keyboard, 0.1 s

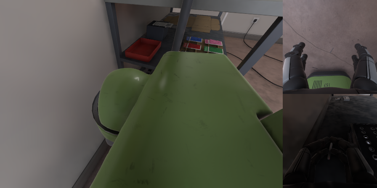R 49 752 735, 27 46 84, 95 -1 -31, 0, tips 18 -7 146, 18 6 146, -18 9 146, -18 -10 146. L -85 606 -643, 0 100 0, -98 0 21, 126, tips 18 74 147, 18 -74 147, -18 -74 147, -18 74 147. Base. Head -83 49. Camera 855, 0 75 66, 100 0 0

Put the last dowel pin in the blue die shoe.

R> a1 s2
